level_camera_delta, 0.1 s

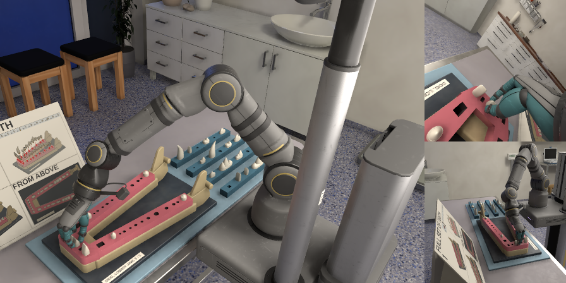R -275 710 637, 0 100 -1, -63 -1 -77, 3, tips 13 29 105, 13 51 106, 5 37 55. Base. Camera 1608, 4 54 84, 100 -7 0

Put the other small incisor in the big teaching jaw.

R500499500500500500501t500499500i500502500m500500501
